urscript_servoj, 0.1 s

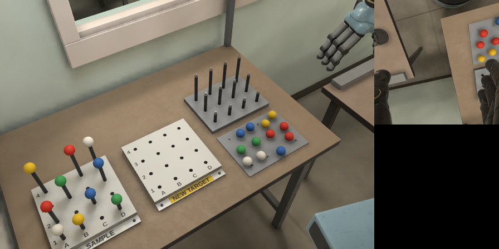R joints 35 21 26 112 -12 50 -93, 622 -136 1084, 0 0 -100, 0 100 0, 152, tips 0 -92 176, 30 90 178, 0 90 178, -30 90 178. Torso joints 530. Base. Camera -82 576 1762, 63 -15 -76, -25 -97 -2
servoj([0.6166, 0.3595, 0.4568, 1.9536, -0.2026, 0.8717, -1.6250])
rq_move(0)
set_thumb([0.000, -0.092, 0.176])
set_index([0.030, 0.090, 0.178])
set_middle([0.000, 0.090, 0.178])
set_ring([-0.030, 0.090, 0.178])
set_torso([0.530])
set_base([0.000, 0.000, 0.0000])

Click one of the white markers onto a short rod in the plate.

servoj([0.6143, 0.3634, 0.4560, 1.9498, -0.2048, 0.8741, -1.6226])
set_base([-0.010, 0.000, -0.0002])
